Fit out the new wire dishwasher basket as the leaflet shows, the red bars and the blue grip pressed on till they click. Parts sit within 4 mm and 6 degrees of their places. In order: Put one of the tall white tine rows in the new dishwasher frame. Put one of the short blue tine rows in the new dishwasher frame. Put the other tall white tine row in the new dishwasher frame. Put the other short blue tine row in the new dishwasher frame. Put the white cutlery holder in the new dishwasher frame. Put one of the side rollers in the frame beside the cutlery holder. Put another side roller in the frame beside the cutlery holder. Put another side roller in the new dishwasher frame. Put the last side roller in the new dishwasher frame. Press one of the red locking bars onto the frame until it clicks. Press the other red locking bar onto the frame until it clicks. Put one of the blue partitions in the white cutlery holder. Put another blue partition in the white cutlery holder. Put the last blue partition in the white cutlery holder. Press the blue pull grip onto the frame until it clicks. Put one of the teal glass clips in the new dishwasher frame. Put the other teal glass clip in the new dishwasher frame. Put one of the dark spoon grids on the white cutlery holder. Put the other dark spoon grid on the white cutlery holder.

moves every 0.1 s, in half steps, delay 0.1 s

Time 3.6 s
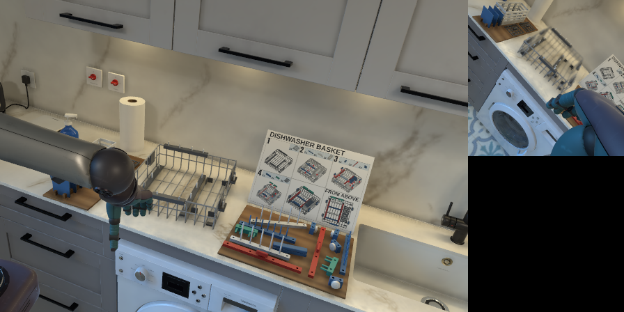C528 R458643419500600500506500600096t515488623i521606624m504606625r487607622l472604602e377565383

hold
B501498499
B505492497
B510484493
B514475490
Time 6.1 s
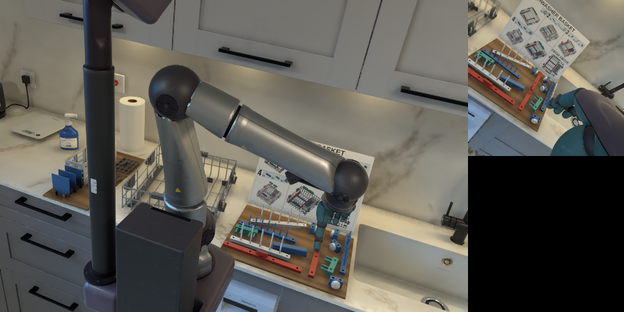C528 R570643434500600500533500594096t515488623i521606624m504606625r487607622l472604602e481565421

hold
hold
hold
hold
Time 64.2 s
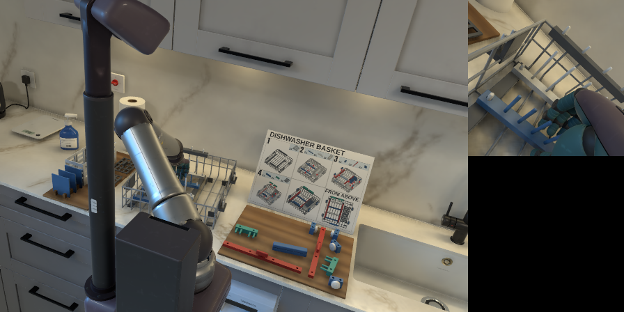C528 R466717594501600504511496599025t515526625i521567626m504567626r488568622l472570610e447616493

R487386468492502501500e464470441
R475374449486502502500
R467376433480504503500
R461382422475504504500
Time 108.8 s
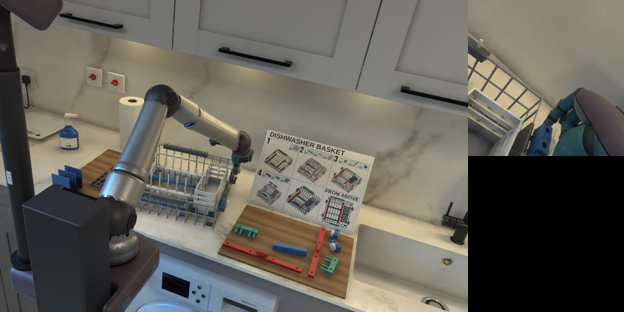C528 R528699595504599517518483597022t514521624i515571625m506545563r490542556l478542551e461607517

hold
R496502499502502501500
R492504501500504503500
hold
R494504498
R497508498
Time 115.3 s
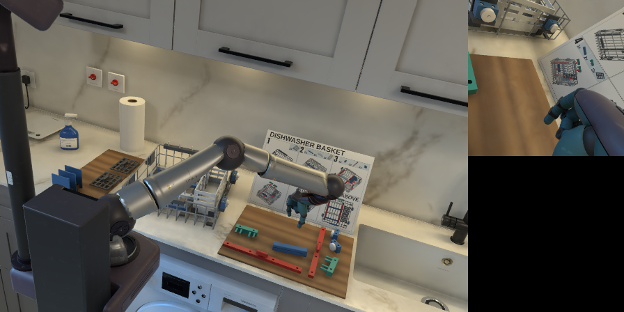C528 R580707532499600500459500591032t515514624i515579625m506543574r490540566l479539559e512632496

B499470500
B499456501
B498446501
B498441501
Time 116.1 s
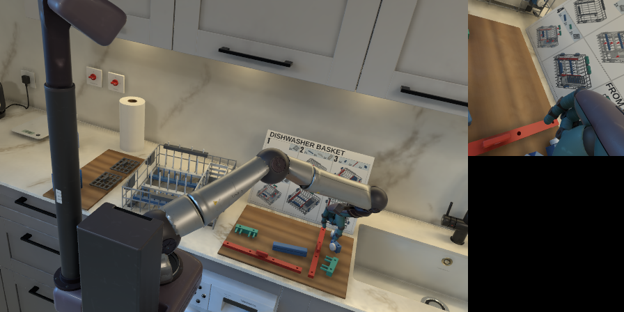C528 R614708519499600500459499591032t515514624i515579625m506543574r490540566l479539559e547631483

B500490500
hold
R494496501
hold
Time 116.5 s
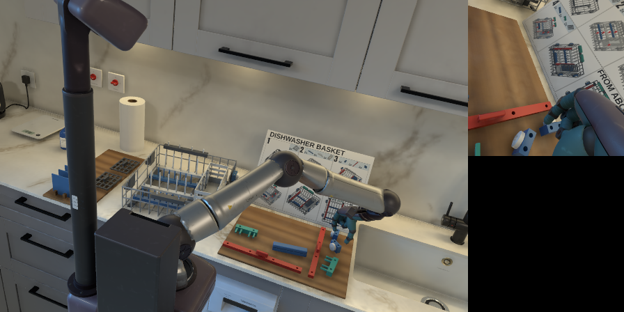C528 R617707518499600500459500591032t515514624i515579625m506543574r490540566l479539559e549631482

hold
hold
hold
hold
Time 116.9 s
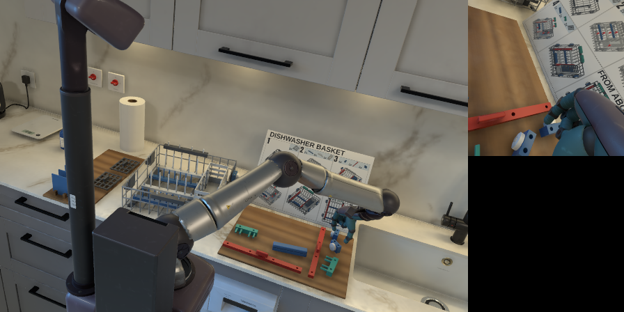C528 R618708518499600500459500591032t515514624i515579625m506543574r490540566l479539559e550632482

R494500498
R494504495
R494514495500500497500
R495524496
R496522499
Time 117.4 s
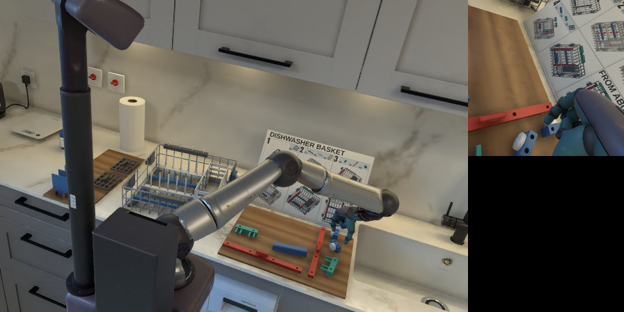C528 R618709517500600500459500591032t515514624i515579625m506543574r490540566l479539559e549631483

hold
hold
hold
hold
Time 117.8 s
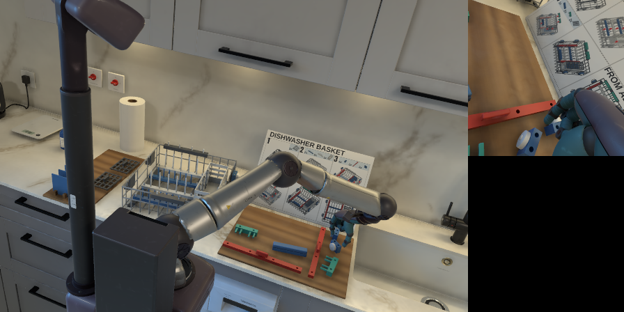C528 R617711518500600500459500591032t515514624i515579625m506543574r490540566l479539559e549632483

R497516498
R496532499
R496542499
R497538500
R498524499
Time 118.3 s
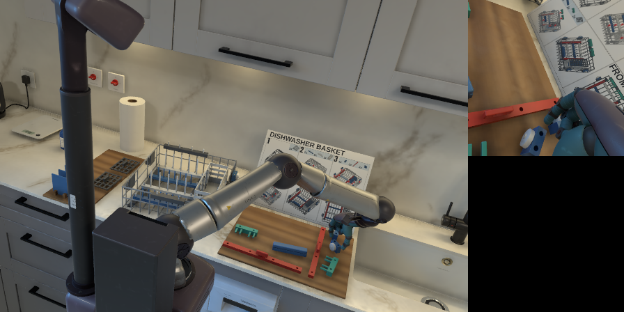C528 R617716518500600500459500591032t515514624i515579625m506543574r490540566l479539559e550635483

R498512499
hold
Rt500505500i500495500
hold
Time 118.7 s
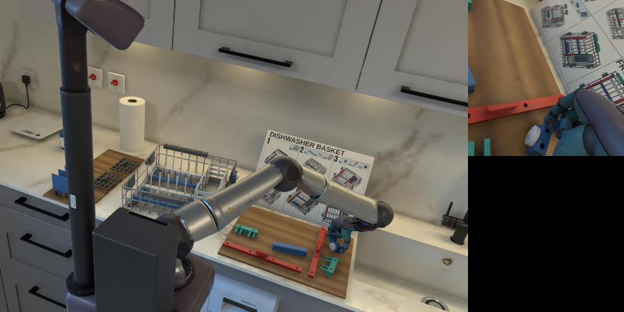C528 R617719518500600500459500591031t515515624i515578625m506543574r490540566l479539559e551636483

Rt500505500i500495500
Rt500504500i500496500
Rt500503500i500496500
Rt500503500i500496500
Rt500502500i500498500
Rt501507499i501493499m500500498r500500498l500500499
Rt501513497i501488497m500500497r500500497l500500497
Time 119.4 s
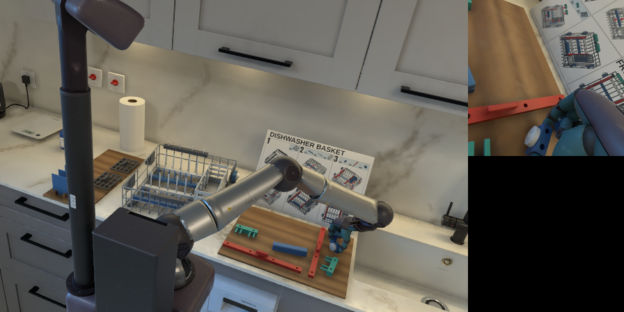C528 R617719518500600500459500591022t515520624i515572625m506543573r490540565l479539559e551636483

Rt501514497i502487497m500500497
R497496498t501514497i502486497m500500497r500500497l501500497
R497486498m500500497r500500497
R497474498i501486497m500500497l501501498
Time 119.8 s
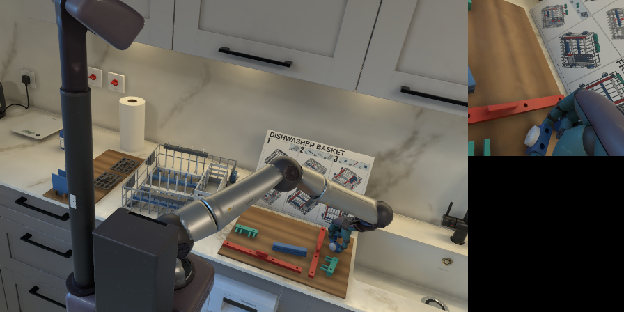C528 R617719518500600500459500591021t515521624i516571625m506543570r490540562l479539556e551635483

R497464500m500500497r500500497l500500498
R497462500
R498472499m500500497r500501497l500500498
hold
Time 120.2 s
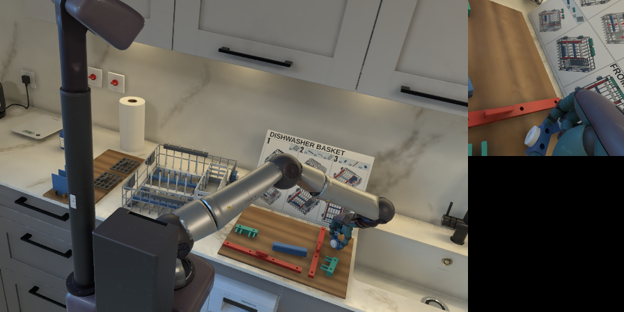C528 R617714518500600500459500591021t515521624i515571625m506544566r490540559l479540553e550633483

R497492498
Rm500501498r500501499l500501499
hold
hold
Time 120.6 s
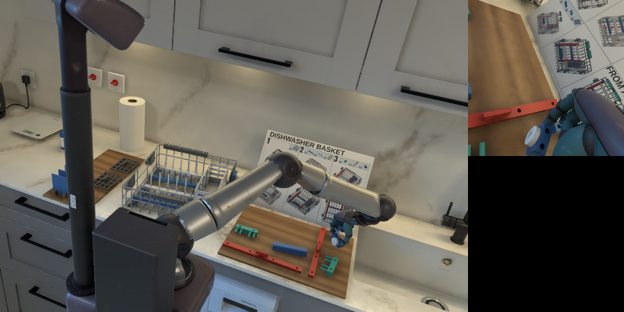C528 R617712518500600500459500591021t515521624i515571625m507544563r490541557l479541552e550632483

Rr499501499l500501499
R498494499
R498474499
R498446499e493482500
R498408499e485466497
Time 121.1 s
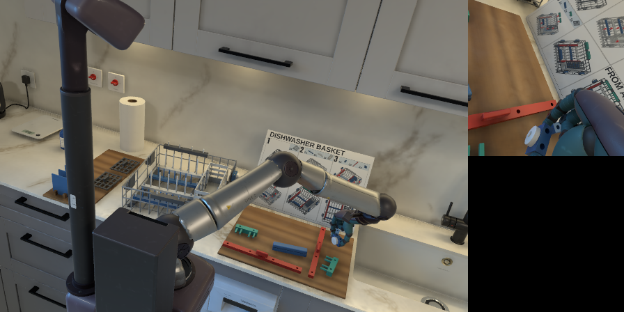C528 R617709518500600500459500591021t515521624i515571625m506545563r490542556l478542551e549631482

R496378499e483456493
R488360503502502501500e476444489
R473362510e465436494
R441384523499506502500e437420511
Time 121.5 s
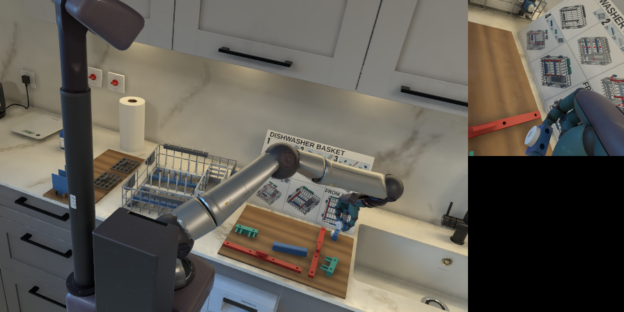C528 R616689518500600501460500592021t515521624i515571625m506545563r490542556l478542551e545622481

R406414537499508502500e407408526
R372448552499512502500e381402534
R353474561500514500500e367406532
R343490561500514500500e362414522
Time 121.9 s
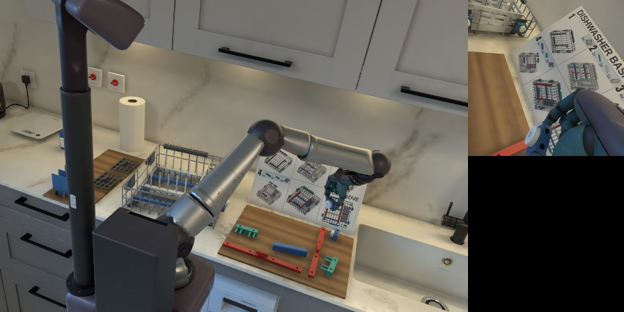C528 R596678527500600500466500594021t515521624i515571625m506545563r490542556l478542551e528607486

R341496561500514500500e364422509
R338498557502514501500e368428497
R338498557500516503500e375436485
R338498555500516503500e380442474
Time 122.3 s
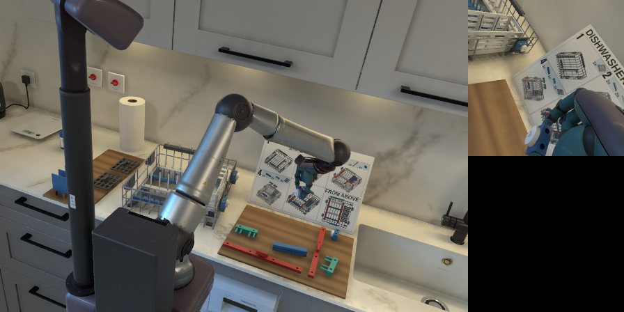C528 R573678536499600501473499596021t515521624i515571625m506545563r490542556l478542551e506594486

R336498553499516502500e386446463
R337498549500514500500e392452455
R337498546500514500500
R336498543500514500500
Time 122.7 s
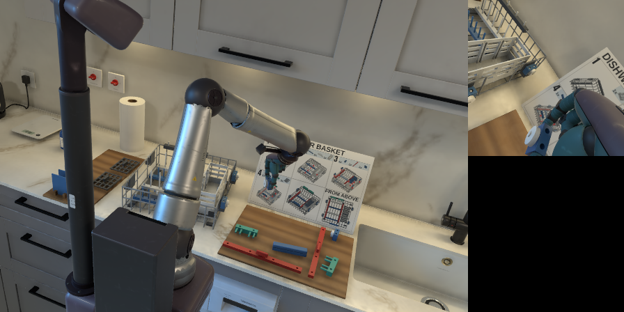C528 R547678545499600501482499598021t515521624i515571625m506545563r490542556l478542551e488586479

R336498543500516503500
R336498541500516503500
R334500539502516501500e435478443
R334498537500514500500e438484447
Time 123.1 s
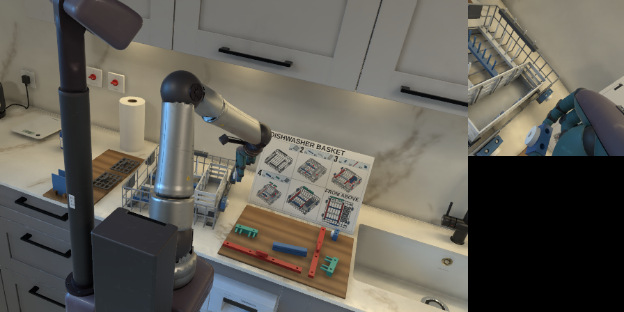C528 R520678552498600501491499600021t515521624i515571625m506545563r490542556l478542551e477581469

R333498534500514500500e440490453
R333498531500514500500e441496459
R334498529502516501500e435500467
R332498525502516501500e422508475
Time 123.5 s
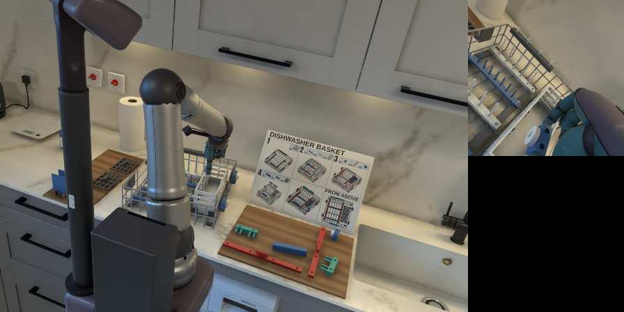C528 R490678559498600501500499600021t515521624i515571625m506545563r490542556l478542551e467580462

R332498523502516501500e405518480
R331498520502514501500e388528480
R330498519500514503500
R331498517500514503500
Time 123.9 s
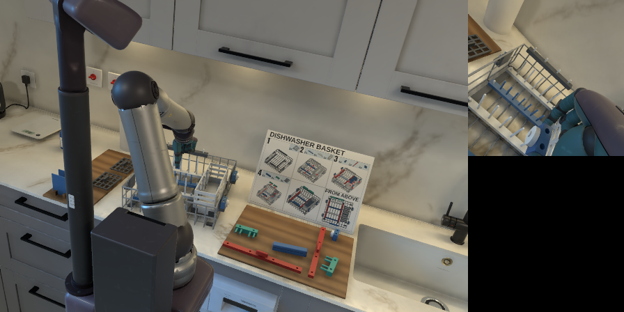C528 R462678563498600501508499600021t515521624i515571625m506545563r490542556l478542551e450584459

R331498514500516503500
R333506511502516501500
R340522509502514501500e371588477
R371558507500512500500e393588493
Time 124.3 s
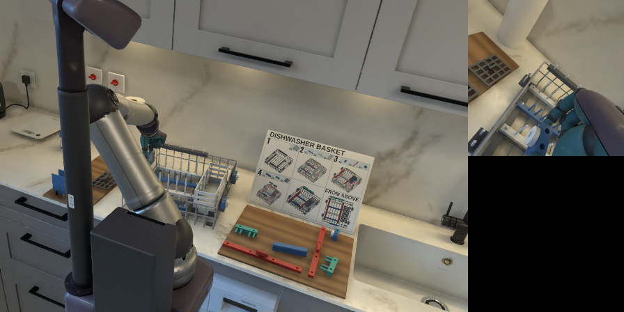C528 R435680565497600502517499599021t515521624i515571625m506545563r490542556l478542551e429595455

R408592504e417580511
R449604502
R480592500500502503500
R496560499
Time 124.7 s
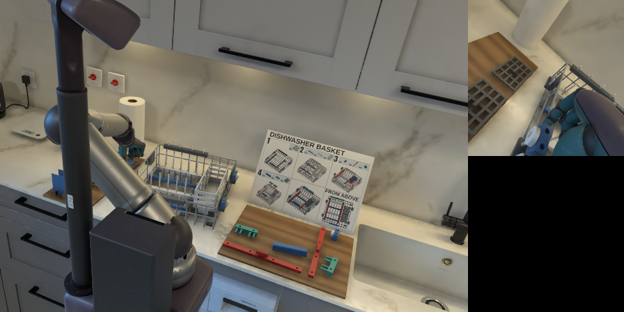C528 R426694566498600501519499598021t515521624i515571625m506545563r490542556l478542551e418605457

R502530497
hold
hold
hold
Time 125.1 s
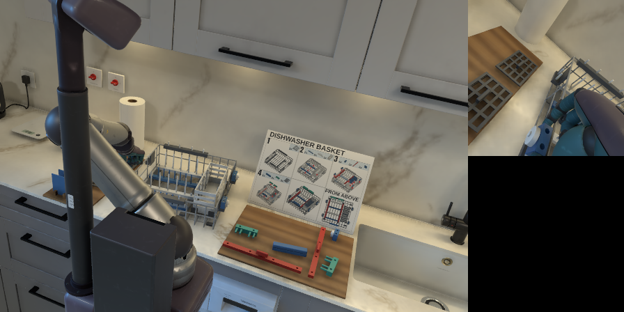C528 R426698566497600501520499598021t515521624i515571625m506545563r490542556l478542551e418606459

R501498498
hold
hold
R504500498t500514498r500501500
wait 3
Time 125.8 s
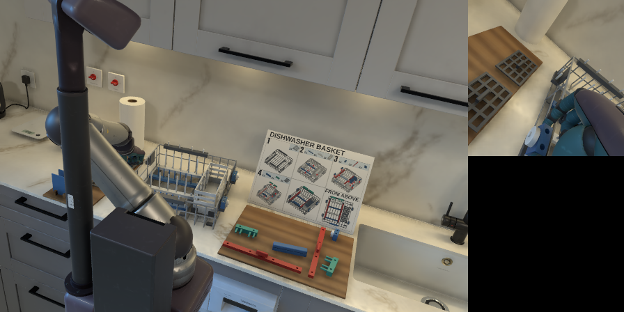C528 R426698566497600501520499598021t514521624i515571625m506545563r490543556l478542551e418606459

hold
R505500496498502499500
R510502497
R510502497497502498500
R507502498498502499500
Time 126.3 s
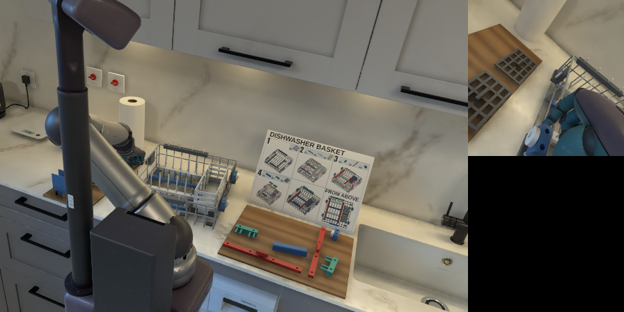C528 R428699565498600500520500598021t514521624i515571625m506545563r490543556l478542551e418607459

R504508498
R501514498
R501514498
hold
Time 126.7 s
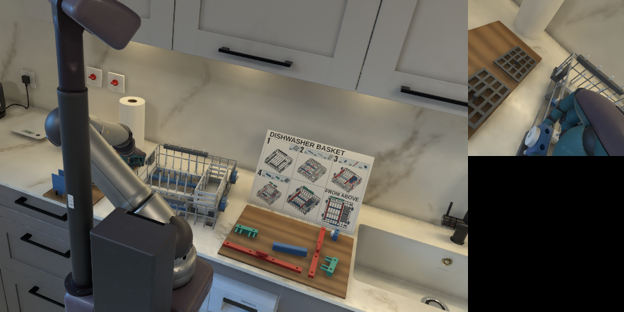C528 R428701565498600500521501598021t514521624i515571625m506545563r490543556l478542551e417607460

R502502497
hold
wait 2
R501508498
R501518498
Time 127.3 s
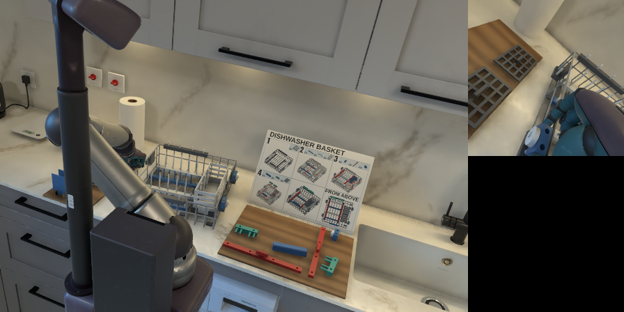C528 R428701565498600500521501598021t514521624i515571625m506545563r490543556l478542551e417608460

R501526498
R501526498500500503500
R502518497
R502510497
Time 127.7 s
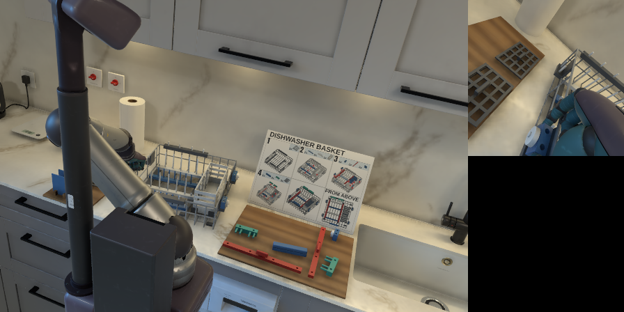C528 R428705565497600500521501598021t514521624i515571625m506545563r490543556l478542551e417608462

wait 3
Rt501507499i501493499
Rt500499500i500499500
Rt500498500i500502500
Rt500496500i500504500
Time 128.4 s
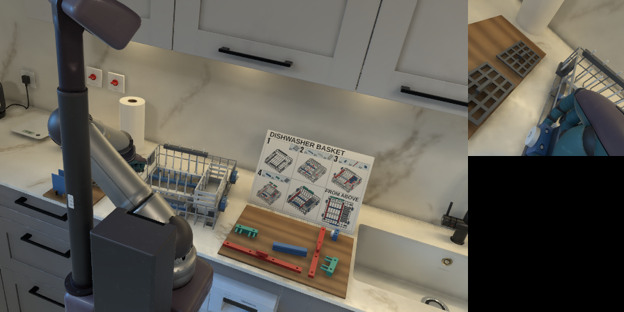C528 R428706565497600500521501598024t514520625i515573625m506545563r490543556l478542551e418608463

Rt500493500i500507500m500499503r500499502l500499501
Rt500494500i500506500m500500506r500500504l501497503
Rt501497500i500503500m500499507r500499504l501498505
Rr500497504
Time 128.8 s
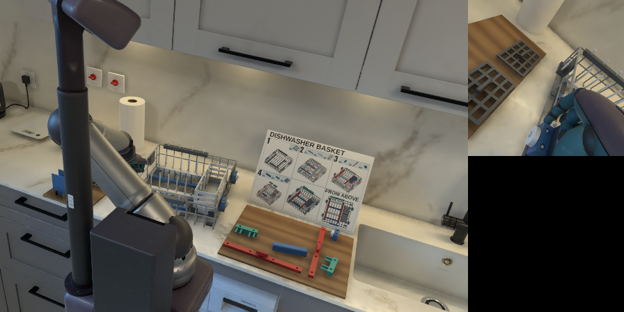C528 R428706565497600500521501598033t515514625i515579625m507544568r490542560l479539554e417608463

R501484498m500500504r500498504l500500502
R501460498m500500505r500499505l500500502
R511426498m500501505
R527398497500502500500m500500502l500500502e515470466
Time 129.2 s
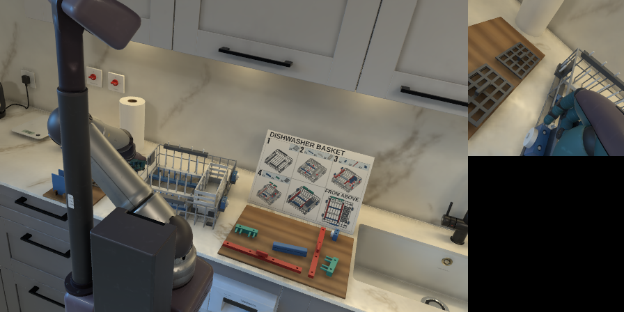C528 R428701565497600500521501598032t515514625i515579625m507543574r490540565l478539557e418606461

R561396498
R600418499500504500500l501500502
R637448499500504497500
R660474499500506497500
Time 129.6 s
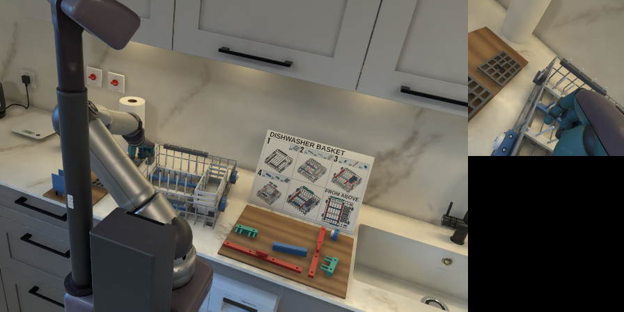C528 R441687566497600500523501597032t515514625i515579625m507543575r490540566l479539559e426598459

R670490496
R672496493500506500500e594452542
R673498491500506500500e598458542
R673498488500506500500e598464540
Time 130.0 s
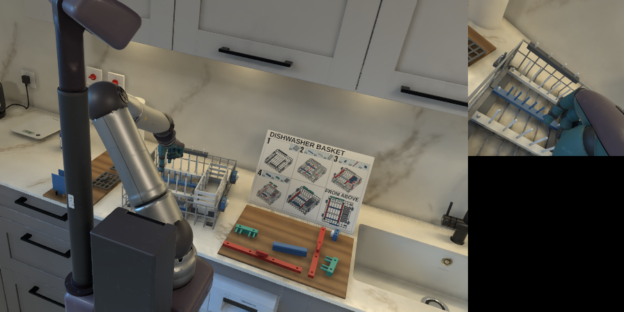C528 R472686565497600500526501597032t515514625i515579625m507543575r490540566l479539559e441590465

R672498485501506498500
R673498484501506498500
R673498481501506498500
R673498478501506498500e595488530
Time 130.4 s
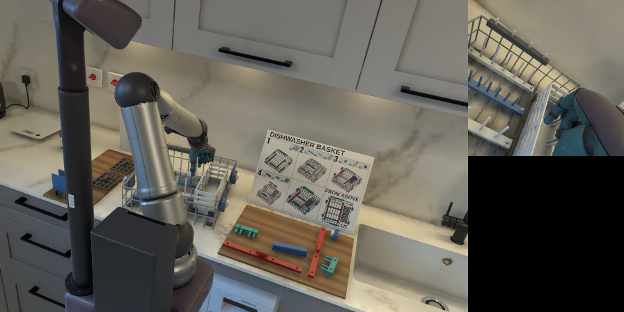C528 R496686563498600500529501596032t515514625i515579625m507543575r490540566l479539559e458585471

R672498475501506498500e589496531
R672498473501506498500e582502533
R671498470501506498500
R671498467500506500500
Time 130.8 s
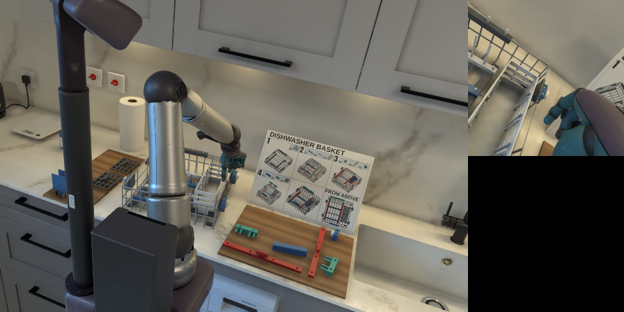C528 R527686559499600500532500595032t515514625i515579625m507543575r490540566l479539559e472585476

R670498464500506500500
R670498464500506500500
R670498461501506498500e582528540
R670498459501506498500e584534542
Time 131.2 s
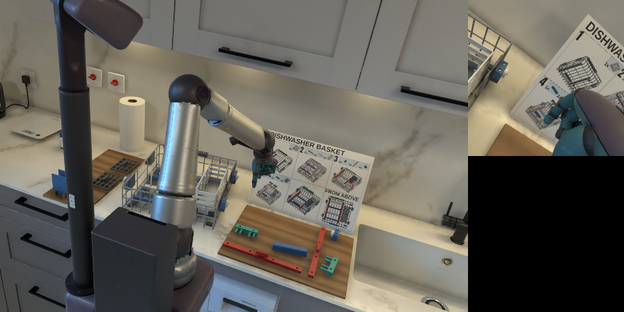C528 R552686554498600500535501594032t515514625i515579625m507543575r490540566l479539559e486588482

R668498455501506498500
R666498453501506498500
R666498451501506498500
R665500448501506498500e602552523
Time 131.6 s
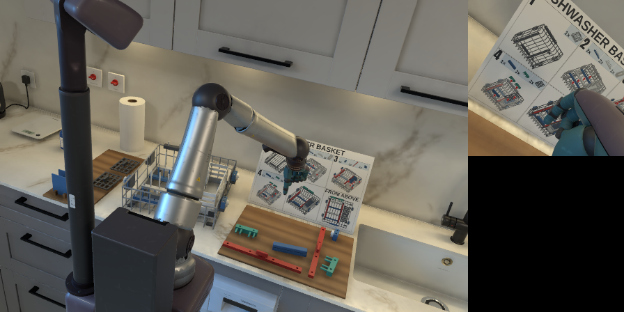C528 R582686547499600500538500592032t515514625i515579625m507543575r490540566l479539559e501594488

R664500447501506498500e606558518
R665500445500506497500e609564513
R658512445e614570504
R646538446501506498500
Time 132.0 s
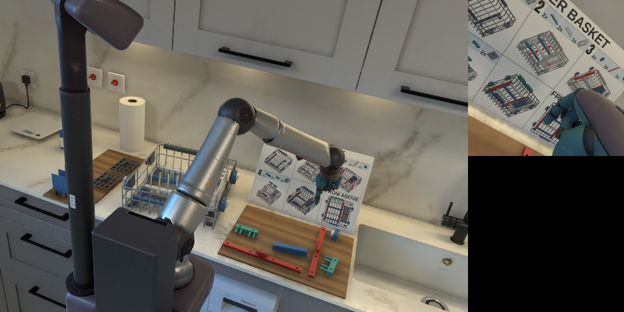C528 R609687538500600500541500591032t515514625i515579625m507543575r490540566l479539559e518604490

R616574457
R576606471
R538618486
R512610494e534552511
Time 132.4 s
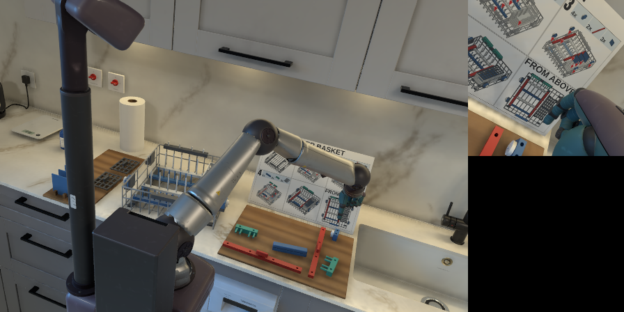C528 R621701534500600500542500591032t515514625i515579625m507543575r490540566l479539559e533616490

R501580496
R497546498
R497518498
hold
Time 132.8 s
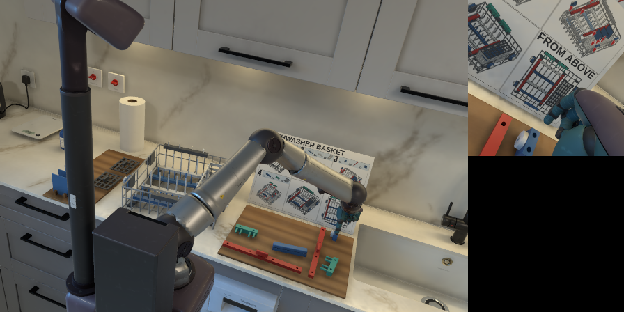C528 R622711533500600501542499591032t515514625i515579625m507543575r490540566l479539559e536620491

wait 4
R496496499
hold
hold
hold
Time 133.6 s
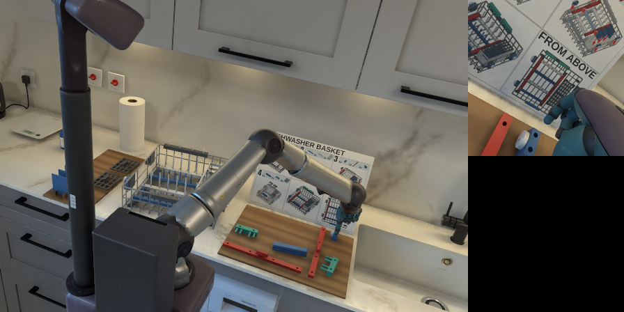C528 R622711533500600501542499591032t515514625i515579625m507543575r490540566l479539559e536620491

hold
R497518498
R497534500497500500500
R497544500
R498538499
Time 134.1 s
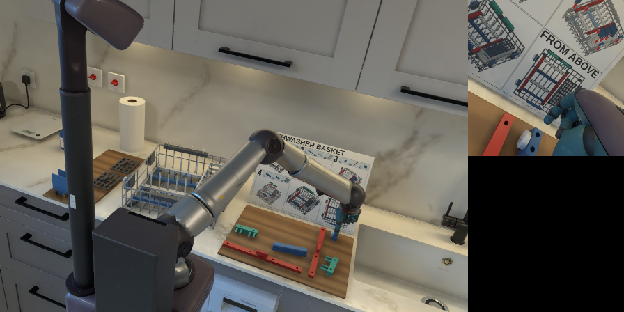C528 R621715534500600500542500591032t515514625i515579625m507543575r490540566l479539559e537622491

R497526498500500500500
hold
hold
Rt500505500i500495500
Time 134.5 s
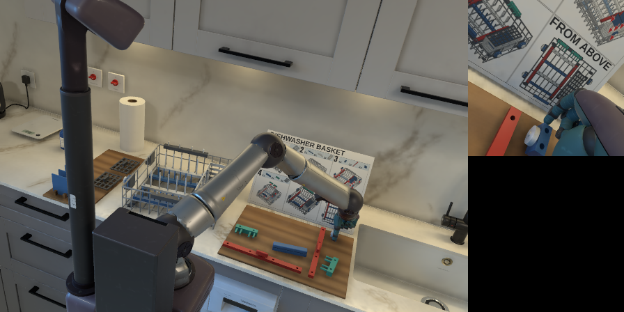C528 R621719534500600500542500591032t515514625i515579625m507543575r490540566l479539559e538624492

R498498499
Rt500505500i500495500
Rt500504500i500495500
Rt500504500i500495500
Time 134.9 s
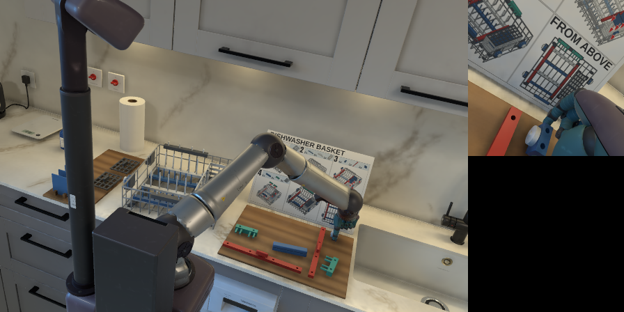C528 R621719534500600500542500591025t515519625i515574625m507543575r490540566l479539559e538624491

Rt500504500i500495500
Rt500504499m500500499
Rt500509498i501491498m500500497r500500498l500500498
Rt501514497i502486497r500500497
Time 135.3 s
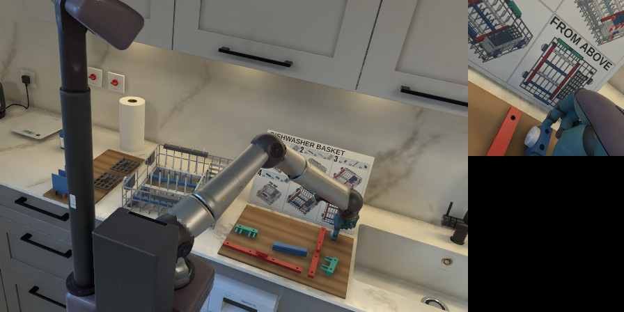C528 R621719534500600500542500591022t515521624i515572626m507543573r490540566l479539559e538624491

Rt501514497i502486496m500500497r500500497l501500497
R498496499t501516497i502485496m500500497r500500497
R498486499m500500497r500500497l501501498
R498474499m500500497r500500497l500500498
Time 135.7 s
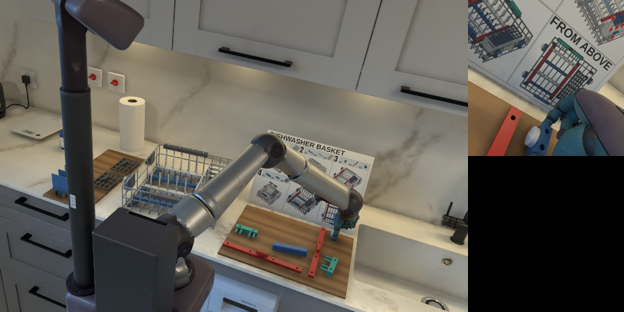C528 R621718534500600500542500591021t515521624i516571625m507543569r490540561l479540555e538623491

R498464499
R497462498m500500497r500501497l500500498
R497470498
Rm500500497r500501497l500501498
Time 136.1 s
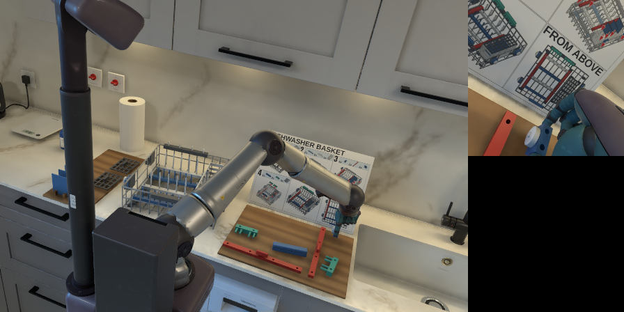C528 R621713534500600500542500591021t515521624i516571625m507543566r490541559l479540553e536621491

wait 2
Rm500501499r500501499l500501499
R498498499
R498484499
R498460499t502516497i501486497m500501499r499502499
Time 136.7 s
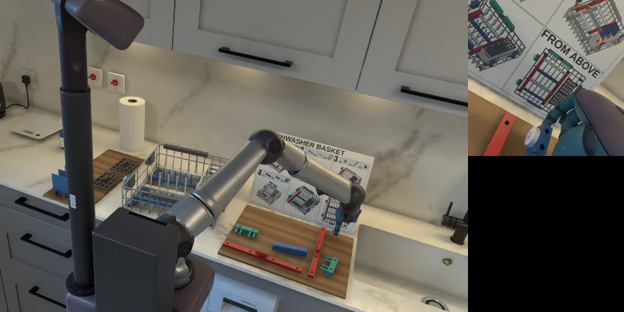C528 R621712534500600500542500591021t515521624i516571625m507544563r490542556l478541551e536620491

R498424499e480472497
R498390499e472462494
R492368501e465454494
R484358505e460448490
